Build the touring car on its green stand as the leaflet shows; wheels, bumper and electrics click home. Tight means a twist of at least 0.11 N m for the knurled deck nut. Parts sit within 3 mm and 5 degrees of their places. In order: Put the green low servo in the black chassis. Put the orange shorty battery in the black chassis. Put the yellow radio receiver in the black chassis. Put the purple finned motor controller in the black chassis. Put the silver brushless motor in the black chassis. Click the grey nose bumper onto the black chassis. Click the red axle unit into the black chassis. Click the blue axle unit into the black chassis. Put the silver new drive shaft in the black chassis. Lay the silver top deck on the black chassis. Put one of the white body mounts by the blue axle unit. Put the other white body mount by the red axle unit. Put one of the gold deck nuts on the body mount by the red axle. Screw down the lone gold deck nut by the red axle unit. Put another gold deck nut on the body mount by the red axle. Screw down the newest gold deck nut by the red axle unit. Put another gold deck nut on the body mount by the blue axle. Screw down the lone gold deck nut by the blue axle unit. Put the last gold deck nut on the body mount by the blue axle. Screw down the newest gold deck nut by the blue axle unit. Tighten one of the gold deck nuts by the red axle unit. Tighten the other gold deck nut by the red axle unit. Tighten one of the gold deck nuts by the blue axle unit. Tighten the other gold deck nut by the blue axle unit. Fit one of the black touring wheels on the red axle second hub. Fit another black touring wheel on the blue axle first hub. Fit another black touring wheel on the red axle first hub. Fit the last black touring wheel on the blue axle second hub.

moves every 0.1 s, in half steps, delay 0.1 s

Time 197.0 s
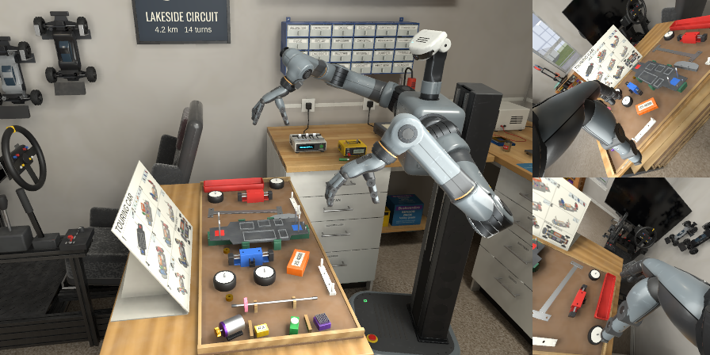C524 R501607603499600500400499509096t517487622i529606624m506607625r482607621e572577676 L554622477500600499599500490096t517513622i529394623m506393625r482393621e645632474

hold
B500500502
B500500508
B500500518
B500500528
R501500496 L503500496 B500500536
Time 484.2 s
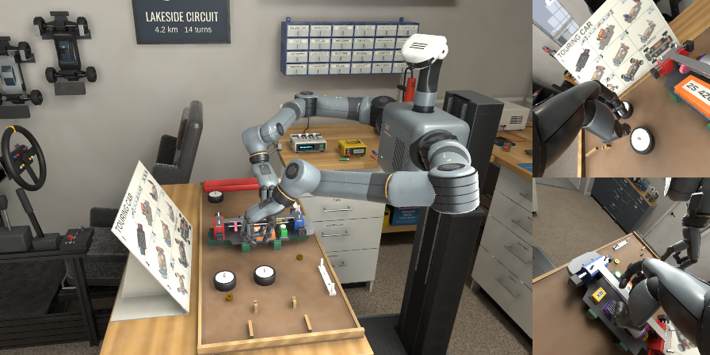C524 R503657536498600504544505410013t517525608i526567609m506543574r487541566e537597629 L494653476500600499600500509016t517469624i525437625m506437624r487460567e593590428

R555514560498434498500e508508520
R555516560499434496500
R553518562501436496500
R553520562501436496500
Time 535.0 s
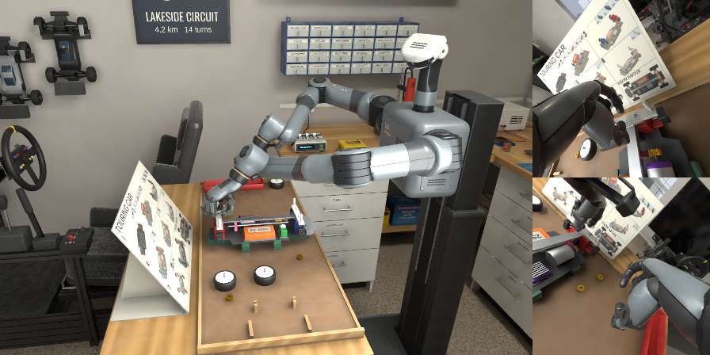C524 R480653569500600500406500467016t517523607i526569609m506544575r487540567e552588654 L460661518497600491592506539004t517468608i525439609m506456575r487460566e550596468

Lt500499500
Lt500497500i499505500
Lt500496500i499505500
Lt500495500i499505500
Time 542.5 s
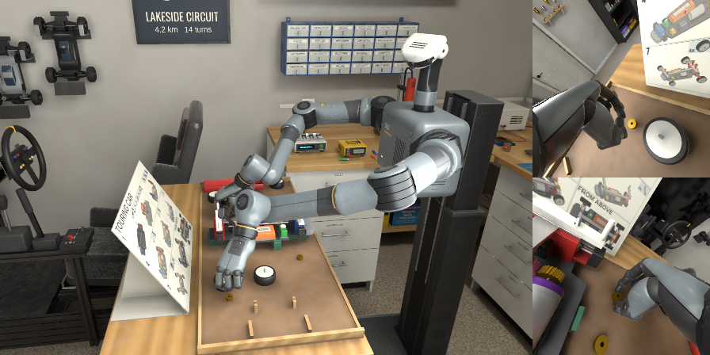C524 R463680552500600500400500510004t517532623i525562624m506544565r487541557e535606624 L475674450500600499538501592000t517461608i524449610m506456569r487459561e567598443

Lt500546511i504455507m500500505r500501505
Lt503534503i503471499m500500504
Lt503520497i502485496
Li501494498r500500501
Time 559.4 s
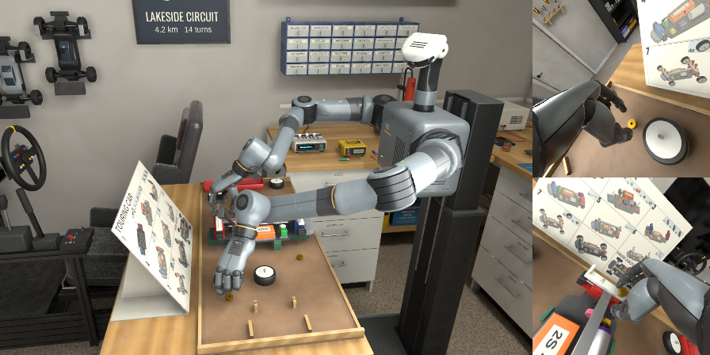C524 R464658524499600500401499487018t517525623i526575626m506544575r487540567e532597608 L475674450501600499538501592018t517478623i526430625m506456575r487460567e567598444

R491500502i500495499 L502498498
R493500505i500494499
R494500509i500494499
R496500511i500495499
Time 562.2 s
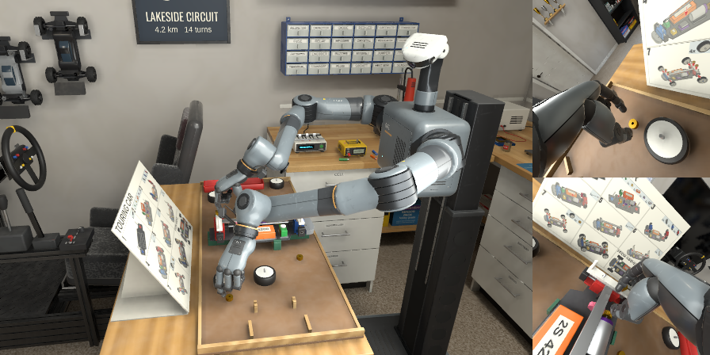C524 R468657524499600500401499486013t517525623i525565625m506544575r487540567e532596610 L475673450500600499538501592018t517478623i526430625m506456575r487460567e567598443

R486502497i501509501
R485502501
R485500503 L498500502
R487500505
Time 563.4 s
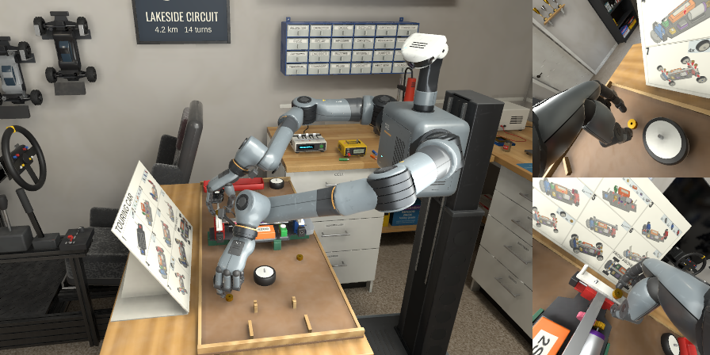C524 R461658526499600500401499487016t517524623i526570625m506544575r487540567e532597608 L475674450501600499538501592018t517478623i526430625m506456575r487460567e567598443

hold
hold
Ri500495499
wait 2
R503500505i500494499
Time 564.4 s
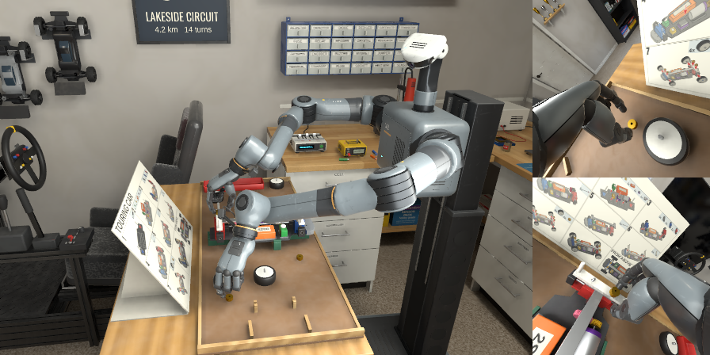C524 R462658528499600500401499487015t517524623i526569625m506544575r487540567e532597610 L475674450501600499538501592018t517478623i526430625m506456575r487460567e567598443

R511500508i499493499
R513498505
R516498503
R516498499
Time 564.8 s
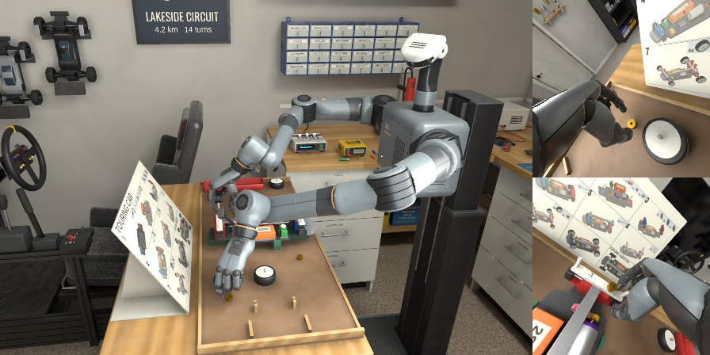C524 R464658530499600500401499487014t517524623i525567625m506544575r487540567e533597613 L475674450501600499538501592018t517478623i526430625m506456575r487460567e567598443

R515498497
R515498495i500497499
R516500493i500499499
R512500490
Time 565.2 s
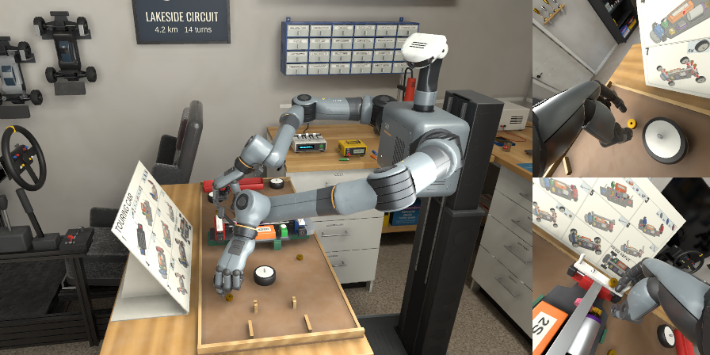C524 R466658530499600500401499487012t517524623i525564624m506544575r487540567e533597614 L475674450501600499538501592018t517478623i526430625m506456575r487460567e567598443

R511500488i500502500
R509500486i500503501
R507500485i500504501
R505500485i501506501e498492487 Le500500498
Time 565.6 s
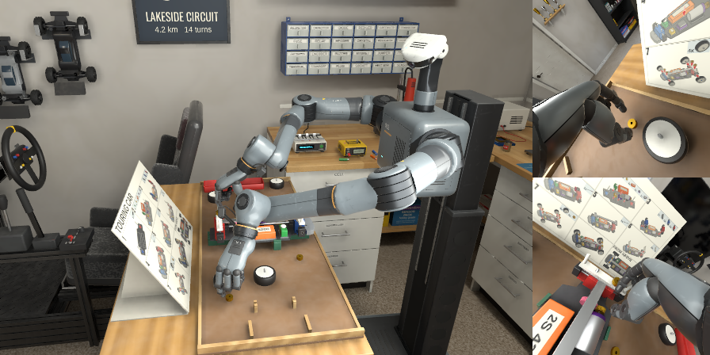C524 R468658528499600500401499487012t517525623i525563624m506544575r487540567e533597614 L475674450500600499538501592018t517478623i526430625m506456575r487460567e567598443

R501500484i501506501
R499500484i501507502
R495502487i501508502
R492502488i501508502
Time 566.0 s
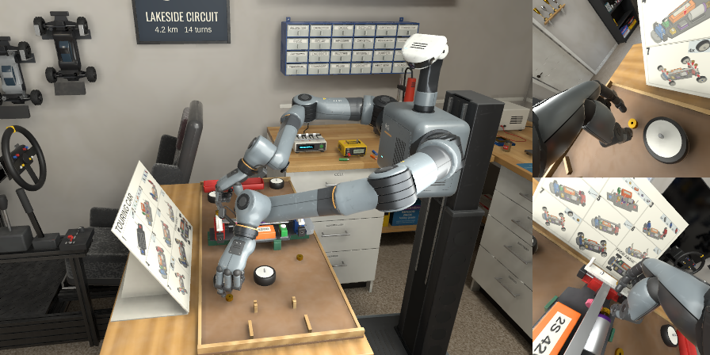C524 R468657525499600500401499487013t517525623i525564624m506544575r487540567e533596612 L475674450500600499538501592018t517478623i526430625m506456575r487460567e567598443

R490502490i501509502
R487502491
R487502495i501509501
R486502497i501509501
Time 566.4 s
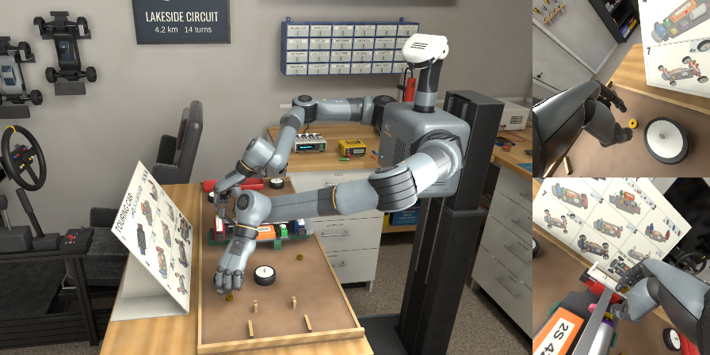C524 R467658523499600500401499486014t517525623i525567625m506544575r487540567e532597609 L475674449500600499538501592018t517478623i526430625m506456575r487460567e567598443

R485500503 L497500504
R485500505
R487500505i500501500 L500498502
R491500504i500497499
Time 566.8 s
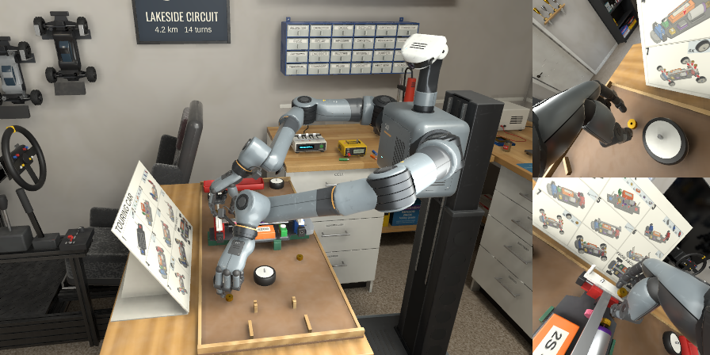C524 R464658523499600500401499487018t517525623i526575626m506544575r487540567e532597608 L475674450501600499538501592018t517478623i526430625m506456575r487460567e567598443

R493498505i500495499 L502500498
R493498505i500495499
R494500509i500495499
R496500511i500495500
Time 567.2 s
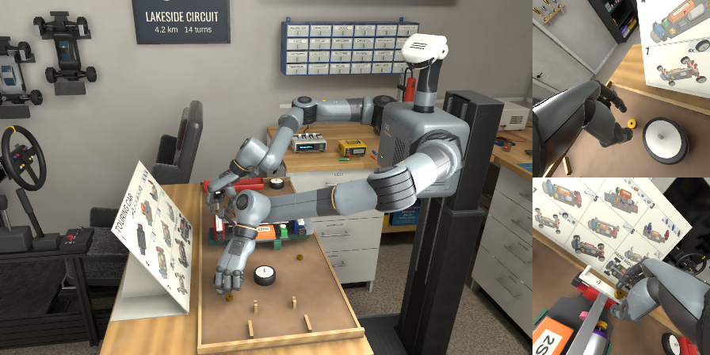C524 R462658524499600500401499487016t517524623i526571625m506544575r487540567e532597608 L475674450500600499538501592018t517478623i526430625m506456575r487460567e567598443

R497500514
R502498513i500495500
R504498511
R506500511i500495499
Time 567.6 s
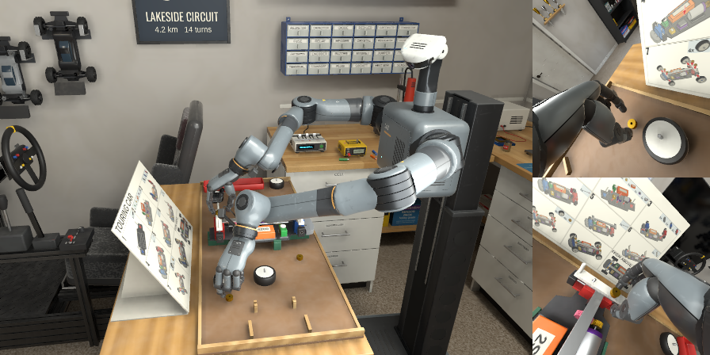C524 R461658527499600500401499487016t517524623i526570626m506544575r487540567e532597609 L475674450501600499538501592018t517478623i526430625m506456575r487460567e567598443

R508500510
R510500510i499494498
R513500507i499493498
R514500503
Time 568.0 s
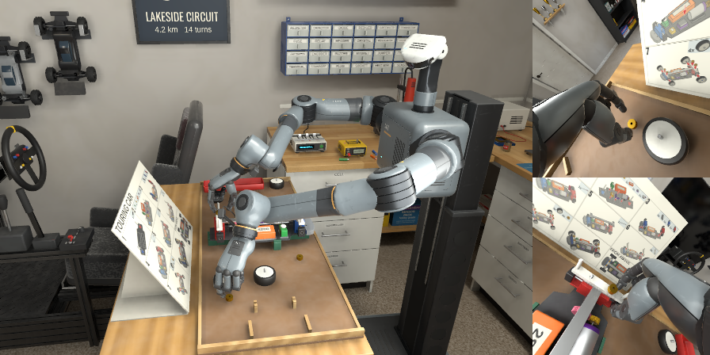C524 R463658529499600500401499487016t517524623i526570625m506544575r487540567e533597613 L475674450501600499538501592018t517478623i526430625m506456575r487460567e567598443

R514498501
R516498499
R517498495i499494499
R516498493
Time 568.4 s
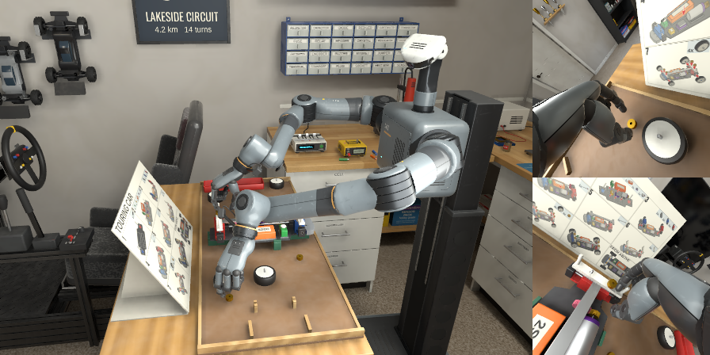C524 R465658530499600500401499487013t517524623i525564624m506544575r487540567e533597614 L475674450501600499538501592018t517478623i526430625m506456575r487460567e567598443

R512500492i500499500
R510500490i500501500
R508500489i500503501
R507500487i500504501
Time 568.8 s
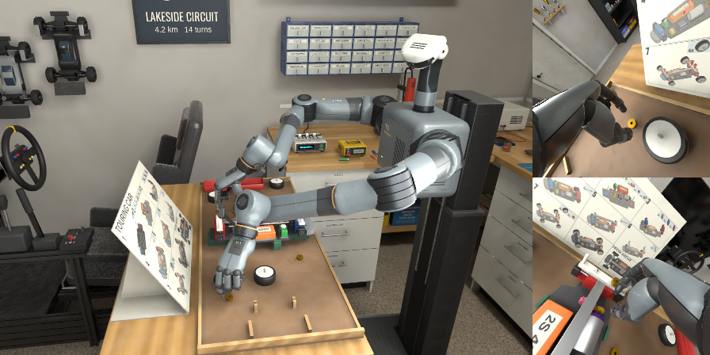C524 R467658529499600500401499487012t517525623i525562624m506544575r487540567e533597614 L475674450500600499538501592018t517478623i526430625m506456575r487460567e567598443

R505502487i501505501
R503502486i501506501e496494487
R499502485i501507501 Le498500500
R494502489i501508501
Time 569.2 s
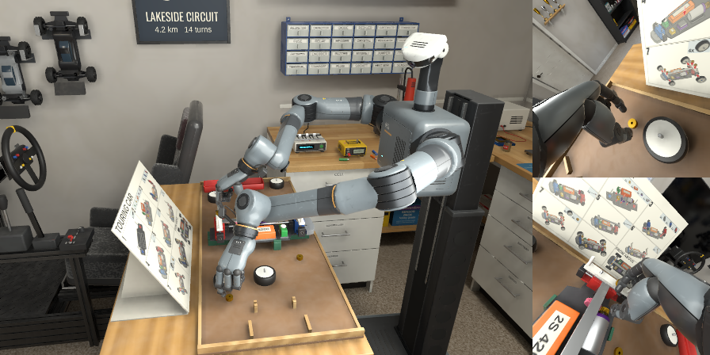C524 R468657526499600500401499487012t517525623i525564624m506544575r487540567e533597613 L475673450500600499538501592018t517478623i526430625m506456575r487460567e567598443

R494502491i501508502
R491500492i501509502
R489502492i501509502 L498500500
R487502493i501509502
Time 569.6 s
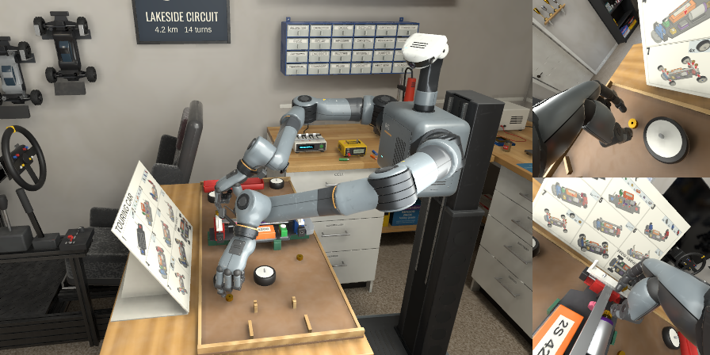C524 R468657523499600500401499486013t517525623i525565624m506544575r487540567e532597609 L475673450500600499538501592018t517478623i526430625m506456575r487460567e567598443

R484502497i501510502
R484502501
R485500503i500503500
R489500504
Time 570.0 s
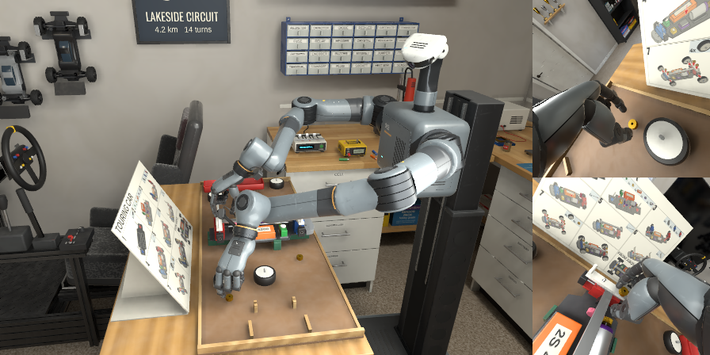C524 R465658523499600500401499487018t517525623i526574626m506544575r487540567e532598608 L475674449500600499538501592018t517478623i526430625m506456575r487460567e567598443

R491498504i500495499
R491500506i500494499
R492500509i499493499
R494500511
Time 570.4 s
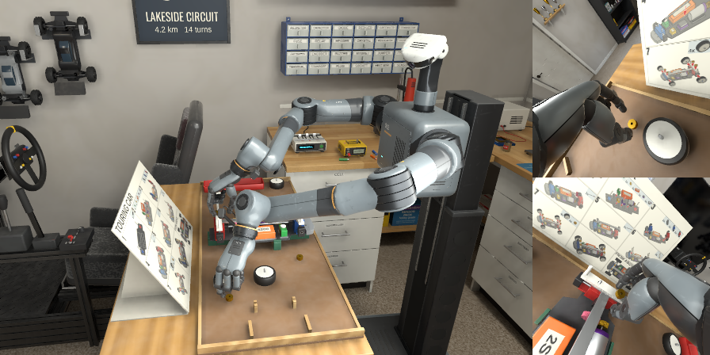C524 R463658524499600500401499487016t517524623i526571625m506544575r487540567e532598607 L475674450500600499538501592018t517478623i526430625m506456575r487460567e567598443

R496498511i500495499
R498498512
Ri500496499
Ri500495499
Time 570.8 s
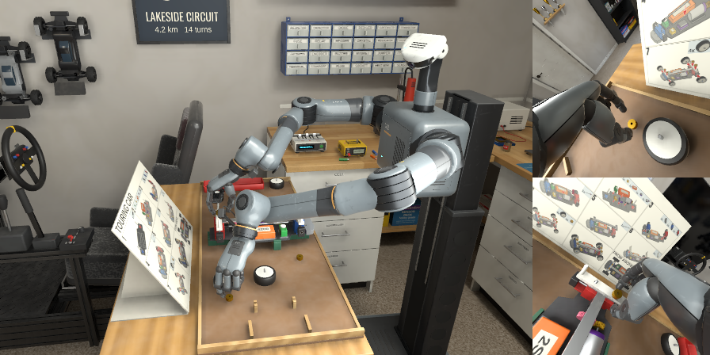C524 R462658526499600500401499487016t517524623i526570625m506544575r487540567e532598608 L475674450501600499538501592018t517478623i526430625m506456575r487460567e567598443

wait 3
Ri500494499
R501500504
R500500508e497492504
R502500513
R505500515
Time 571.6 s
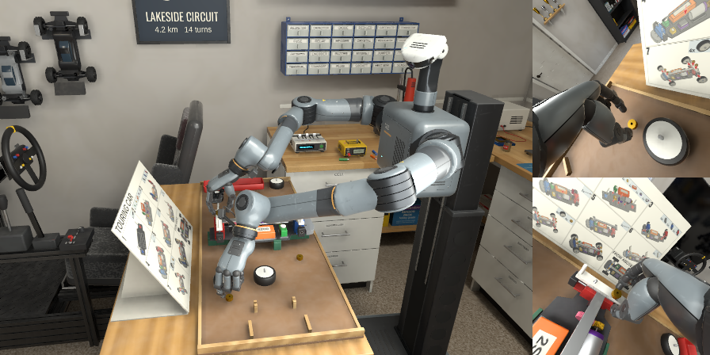C524 R461658526499600500401499486015t517524623i526569625m506544575r487540567e532597609 L475674449501600499538501592018t517478623i526430625m506456575r487460567e567598443

R509500514
R511498508
R511498506i500494498
R516500503
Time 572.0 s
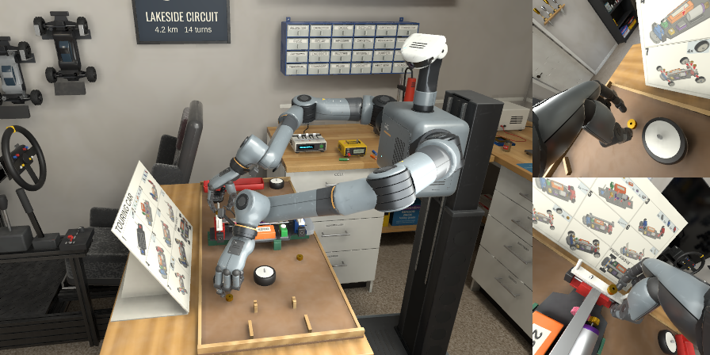C524 R462658529499600500401499487015t517524623i525569625m506544575r487540567e533597611 L475674450501600499538501592018t517478623i526430625m506456575r487460567e567598443

R516500501
R516498499
R515498497
R515498495i500497500
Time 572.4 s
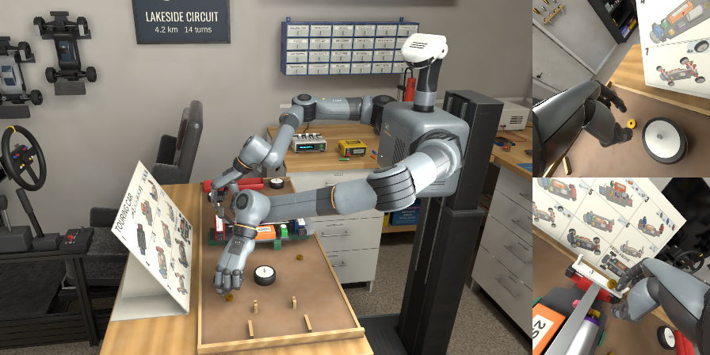C524 R465658530499600500401499487013t517524623i525564624m506544575r487540567e533597614 L475674450501600499538501592018t517478623i526430625m506456575r487460567e567598443

R515498489i500500501 L502500498
R513500488i500502501
R511500488i500503501 L500500500
R509502486i500503501
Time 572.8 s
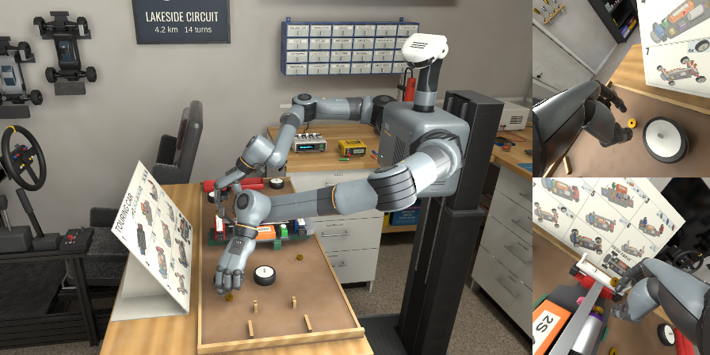C524 R467658530499600500401499488012t517525623i525564624m506544575r487540567e533596614 L475673450500600499538501592018t517478623i526430625m506456575r487460567e567598443

R508502481i500504501
R506502479i501505501
R502500480
R498502481i501507501
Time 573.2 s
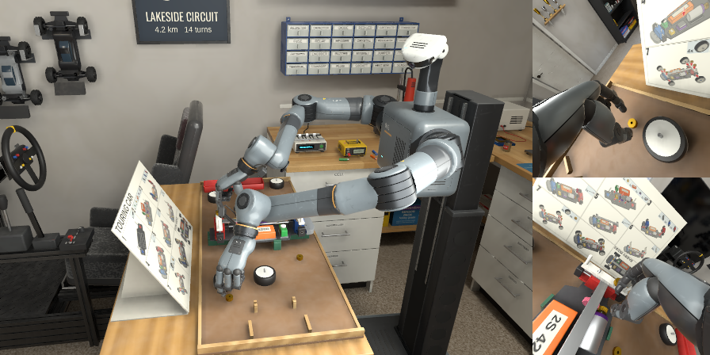C524 R468658527499600500401499487012t517525623i525564624m506544575r487540567e533597613 L475673450500600499538501592018t517478623i526430625m506456575r487460567e567598443

R495502487i501508501
R492502490
R489502492i501509501
R489500496i501507501 L498500502
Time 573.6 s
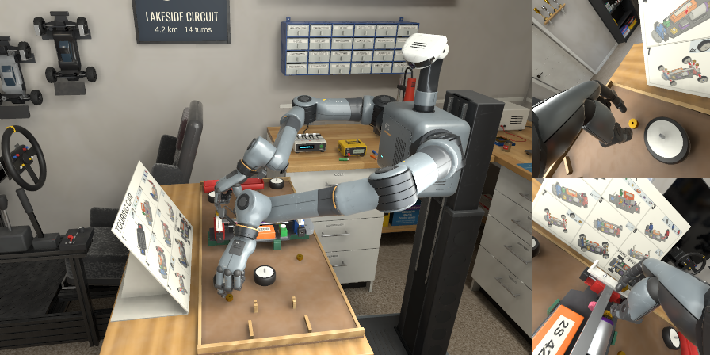C524 R468658524499600500401499486014t517525623i525567624m506544575r487540567e532597610 L475673450500600499538501592018t517478623i526430625m506456575r487460567e567598443

R486500497i501507501
R484500501
R485502503
R489500504
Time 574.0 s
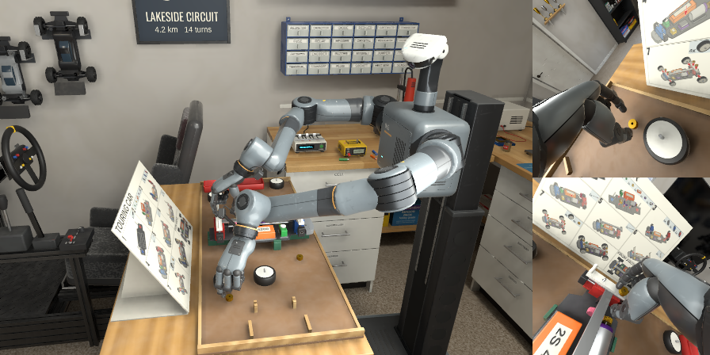C524 R465658523499600500401499486017t517525623i526572625m506544575r487540567e532598608 L475674450500600499538501592018t517478623i526430625m506456575r487460567e567598443

R489500506i500500501
R491498506i500498500
R493500505i500496500 L502500498
R493500505i500495499
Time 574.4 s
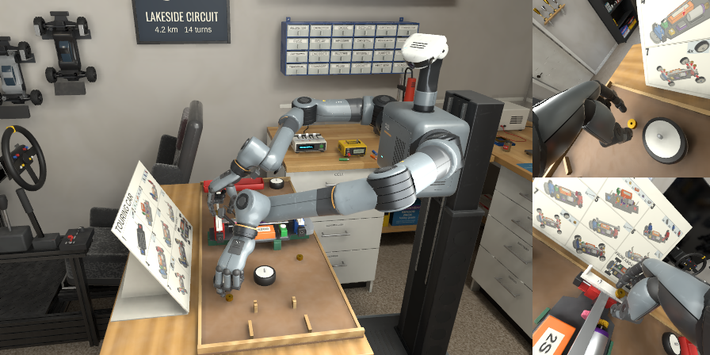C524 R463658524499600500401499487017t517524623i526573626m506544575r487540567e532598608 L475673450500600499538501592018t517478623i526430625m506456575r487460567e567598443

R494500507i500495499
R496500511i500495499
R497500514e498494508
R501498515e498490510 L500498502
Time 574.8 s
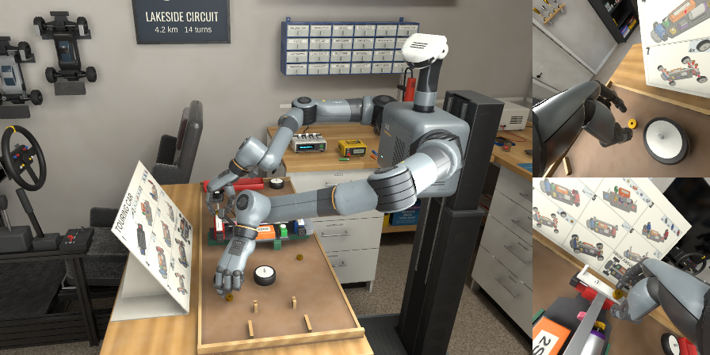C524 R461658526499600500401499487016t517524623i526570625m506544575r487540567e532598608 L475674450501600499538501592018t517478623i526430625m506456575r487460567e567598443

R504498511i500496499
R506500509i500495499
R510500510
R510500510
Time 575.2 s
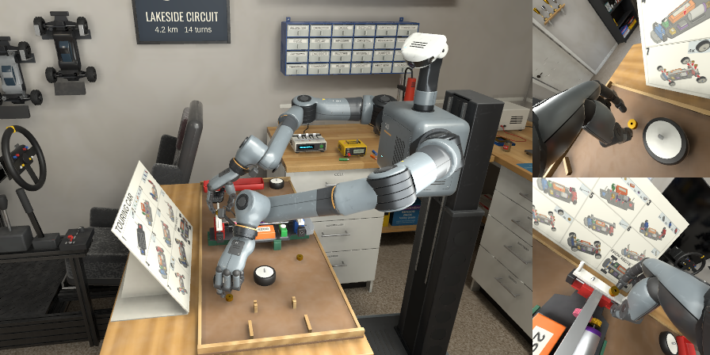C524 R462658528499600500401499487016t517524623i526570625m506544575r487540567e533597610 L475674450501600499538501592018t517478623i526430625m506456575r487460567e567598443

R513500509i499493499
R516498503
R515498499i499494499
R515498497i499493498
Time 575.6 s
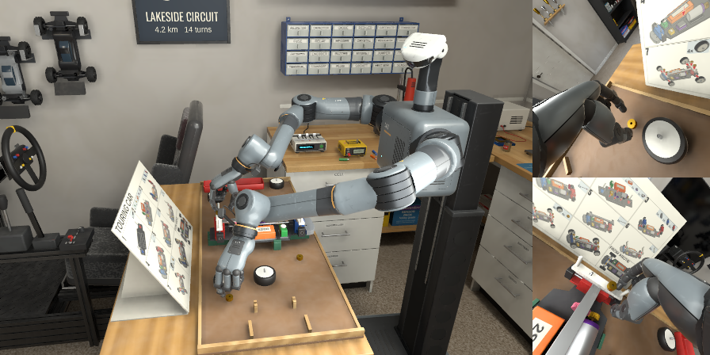C524 R464658530499600500401499487015t517524623i526569625m506544575r487540567e533597613 L475674450501600499538501592018t517478623i526430625m506456575r487460567e567598443

R515498495
R516498493
R514500493i500499500
R511500488i500501501
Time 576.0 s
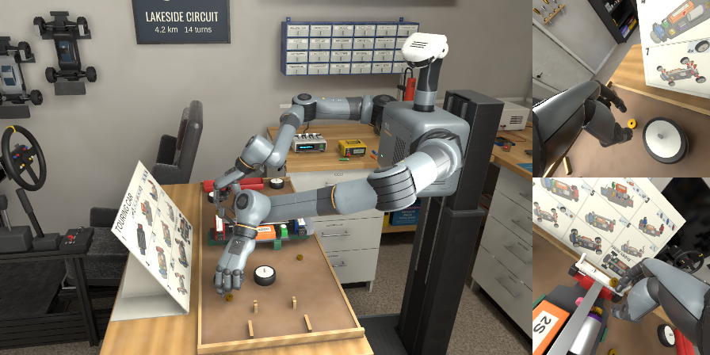C524 R466658530499600500401499487012t517524623i525563623m506544575r487540567e533596614 L475673450500600499538501592018t517478623i526430625m506456575r487460567e567598443

R507500487i500503501
R505500487i500505501
R505500487i501506501
R501500484i501507501
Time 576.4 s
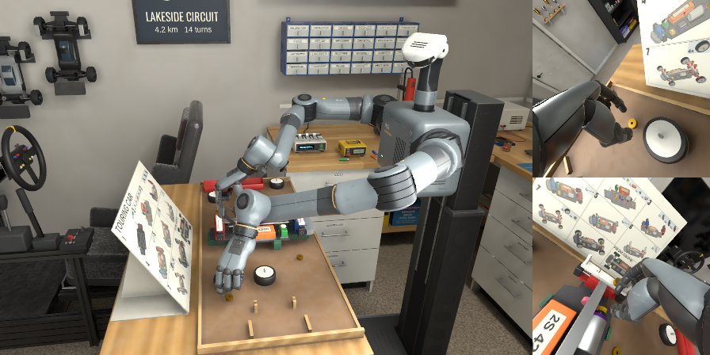C524 R468658528499600500401499487012t517525623i525562624m506544575r487540567e533597613 L475673450500600499538501592018t517478623i526430625m506456575r487460567e567598443

R497500485i501507502
R494500489i501508502
R494502491i501509502
R490502490
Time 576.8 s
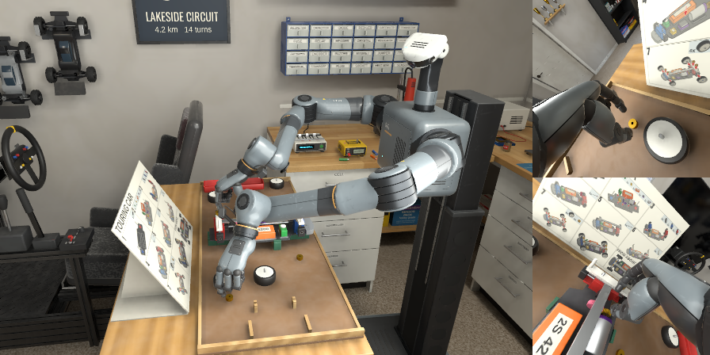C524 R468657525499600500401499487013t517525623i525565624m506544575r487540567e533597611 L475673450500600499538501592018t517478623i526430625m506456575r487460567e567598443

R487502491i501509501
R487502495
R486500499
R485500503 L500500502
